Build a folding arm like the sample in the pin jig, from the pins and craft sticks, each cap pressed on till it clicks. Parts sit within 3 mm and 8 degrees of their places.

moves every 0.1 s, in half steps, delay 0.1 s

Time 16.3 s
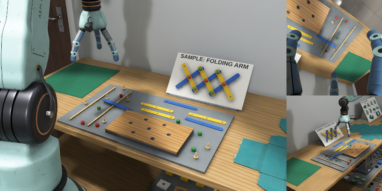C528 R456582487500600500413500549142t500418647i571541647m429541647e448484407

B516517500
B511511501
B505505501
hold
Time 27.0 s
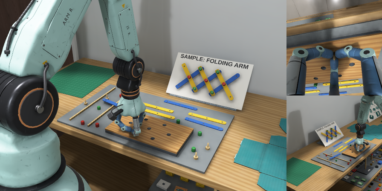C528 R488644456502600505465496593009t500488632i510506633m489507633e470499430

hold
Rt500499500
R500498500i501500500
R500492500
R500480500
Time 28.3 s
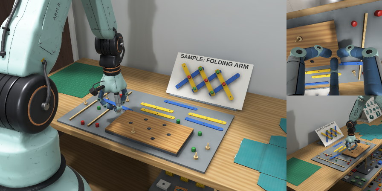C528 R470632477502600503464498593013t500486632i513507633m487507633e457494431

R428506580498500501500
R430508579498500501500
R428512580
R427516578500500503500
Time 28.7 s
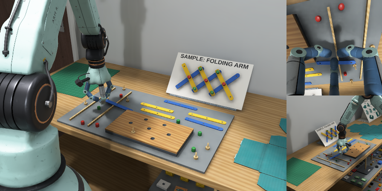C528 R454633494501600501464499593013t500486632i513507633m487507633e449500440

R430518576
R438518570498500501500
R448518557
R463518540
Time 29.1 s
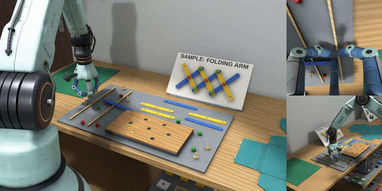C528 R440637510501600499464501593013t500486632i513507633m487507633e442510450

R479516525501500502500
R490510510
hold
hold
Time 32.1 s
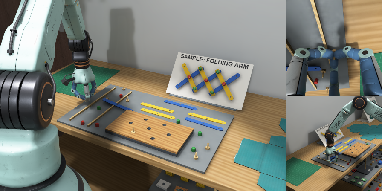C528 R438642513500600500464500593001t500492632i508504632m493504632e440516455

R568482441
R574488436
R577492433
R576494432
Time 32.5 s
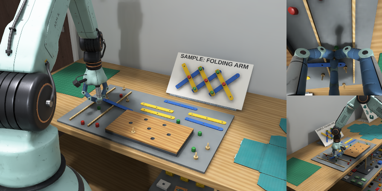C528 R453638500500600500464500593001t500492632i508504632m493504632e447508448

R576496432
R576496435
R576500435
R576502435
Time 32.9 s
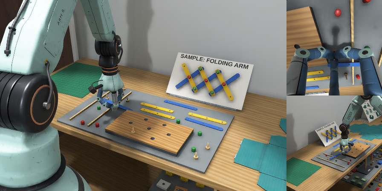C528 R470638485500600500464499593001t500492632i508504632m493504632e456503441

R566506442
R554508452
R538510467
R524512479
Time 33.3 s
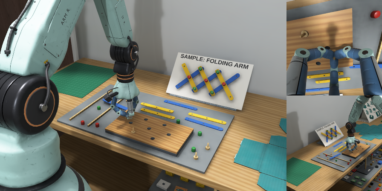C528 R483639473500600500464500593001t500492632i508504632m493504632e464501435

R510508490
hold
hold
R501504502
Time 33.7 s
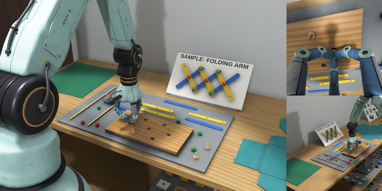C528 R485640471500600500464500593001t500492632i508504632m493504632e466501435

R503510500501500502500
R502512499
R500512500
R500510500
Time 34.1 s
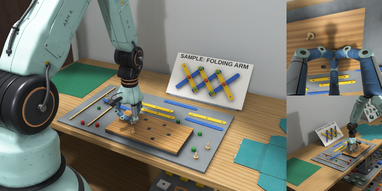C528 R486642471499600500464499593001t500492632i508504632m493504632e467503436

R500508500
R500506500
R500502500
hold
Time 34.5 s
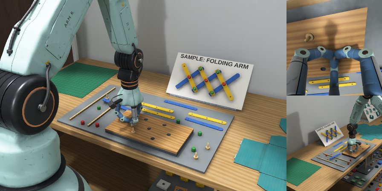C528 R486644471499600500464499593001t500492632i508504632m493504632e468504437

hold
Ri497498498m502498498
Rt500501500i499499500m501499500
Rt500499500i501501500m499501500
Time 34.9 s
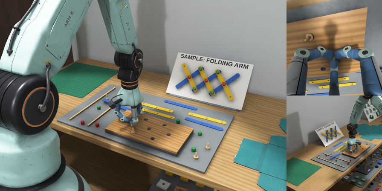C528 R486644471499600500464499593001t500492632i508504632m492504632e468504437

R500498500t500497500i503502500m498502500
Rt500495499i504503499m496503499
R500500500t500496500
Rt500497500m497502500
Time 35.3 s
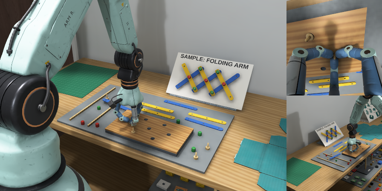C528 R486644471499600500464499593009t500487632i511507632m490506632e468504437

Ri502500501
Rt500499501i501500501
R500498500
R500494500
R500482500
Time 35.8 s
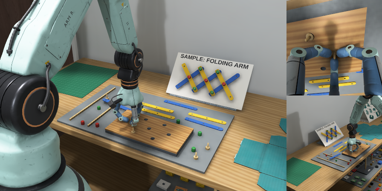C528 R486643471499600500464499593013t500485633i513507633m487507632e468504437

R499468506
R497452525
R494444551
R490458574
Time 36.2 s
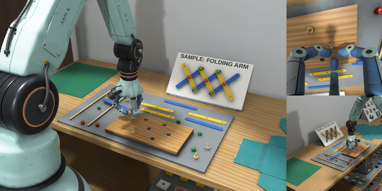C528 R485635475499600501464499593013t500485633i513507633m487507632e465500434

R489476593
R488494601
R487508602
R487518600
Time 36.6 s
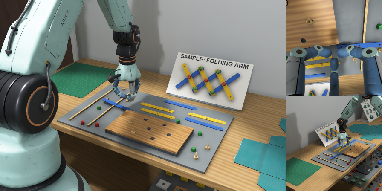C528 R483631495499600500464500593013t500485633i513507633m487507632e462503439

R487524597
R489528583500500500500
R492530567
R495526545502500499500
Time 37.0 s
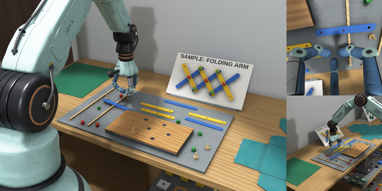C528 R480636515499600499464501593013t500485633i513507633m487507632e461516450

R497522525
R499512511
hold
hold
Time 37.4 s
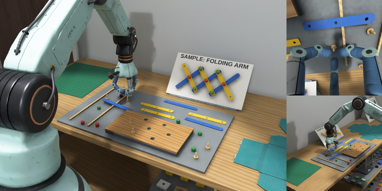C528 R480640520500600499464500593013t500485633i513507633m487507632e461523455

hold
R502514499
R503528500
R503532500
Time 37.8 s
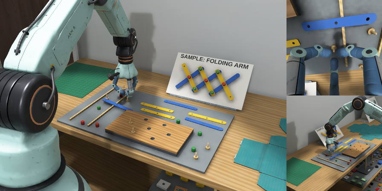C528 R480642520500600500464500593013t500485633i513507633m487507632e461524455

R500526500
R500518500
R500512500
hold
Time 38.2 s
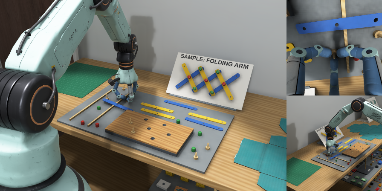C528 R480647520500600500464500593013t500485633i513507633m487507632e462528457

hold
hold
Rt500505500i496498500m504498501
hold
Rt500505500i495498500m504498500
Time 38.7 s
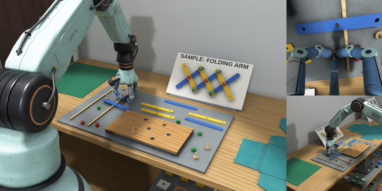C528 R480647520500600500464500593009t500488633i511506633m489507633e462528457

Rt500505500i495497500m505497500
Rt500505500i496497500m505497500
Rt500501499i499499499m501499499
Rt500502497i496498496m504498496
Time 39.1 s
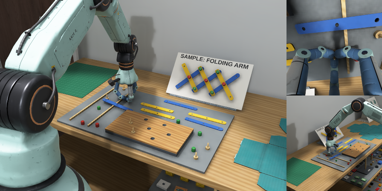C528 R480647520500600500464500593001t500492634i508505634m492505634e462528457

Rt500503496i495497495m505497495
R500496500m504497496
R502488499t500503498i496498497
R507480492m504498497
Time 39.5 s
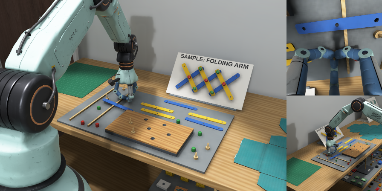C528 R480646520500600500464500593001t500492632i507504632m493504632e462528457

R514476479
R526474459
R543474438
R555478421
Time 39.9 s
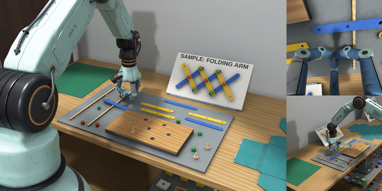C528 R484641514500600500464500593001t500492632i507504632m493504632e463522453

R561482413
R562488410
R563492409
R562496410
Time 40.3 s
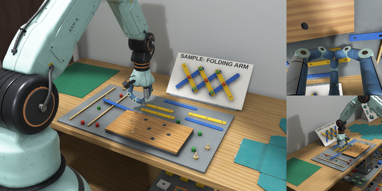C528 R498638494500600500464500593001t500492632i507504632m493504632e470512444

R562500410
R560504414
R554508424
R541510439
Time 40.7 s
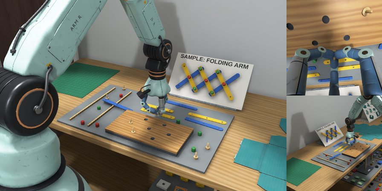C528 R511638475500600500464500593001t500492632i507504632m493504632e477507435

R526512462
R514512479
hold
hold
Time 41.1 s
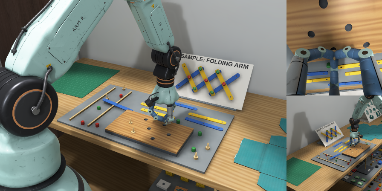C528 R516641467500600500464500593001t500492632i507504632m493504632e482507431

hold
R500504497
R502508496
R500512497
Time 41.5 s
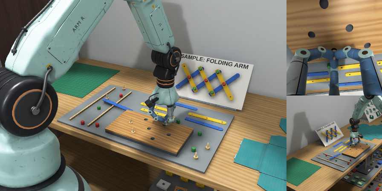C528 R516641467500600500464500593001t500492632i507504632m493504632e482508431

R500512500
R500510500
R500510500
hold
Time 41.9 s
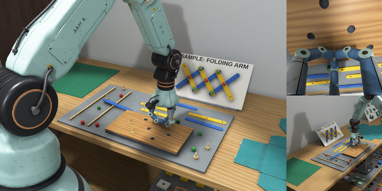C528 R517643467500600500464500593001t500492631i507505632m492505632e483509432

hold
R499504498t500501500i497497499
R499498498
R500494500
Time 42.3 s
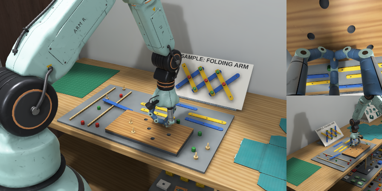C528 R517643467500600500464500593001t500492631i507505632m492505632e483509432

R500490500
hold
R500496500
hold
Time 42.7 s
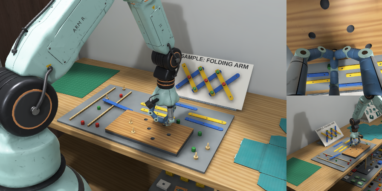C528 R516641467500600500464500593001t500492632i507504632m492504632e482508431

hold
R498504501512500493500
R498508501520500487500
R499508498515500490500
R502510499
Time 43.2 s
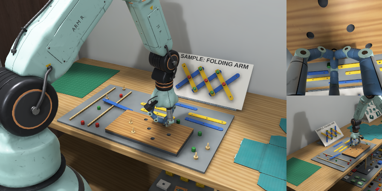C528 R516642467505600507464495593001t500492632i507504632m492504632e482506430

R503510500
R500510500
R500506500
hold
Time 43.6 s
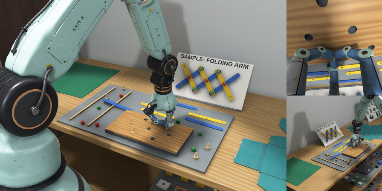C528 R517644467506599510464493593001t500492632i507504632m492504632e482507430

hold
Rt500501500i498499499m502499499
R500502500t500499500i499500500m501500500
Rt500498500i502501500m498501500
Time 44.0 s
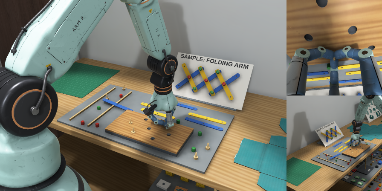C528 R517644467506599510464493593001t500492632i507504632m492504632e482507430

Rt500496500i504502500m496502500
Rt500495500i505502500
Rm497502500
Rt500497501i503502501
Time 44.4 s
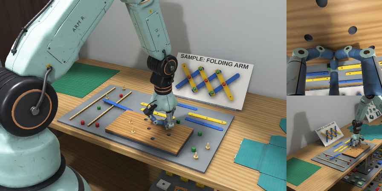C528 R517644467506599510464493593008t500488631i510506631m489506632e482507430

Ri502502501
R500498500
R500496500
R500488500
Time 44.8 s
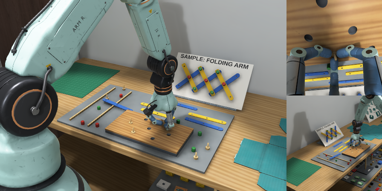C528 R517644467506599510464493593013t500486632i513508632m488507632e482507430

R500478500
R503460498
R509440493
R528442478496500501500
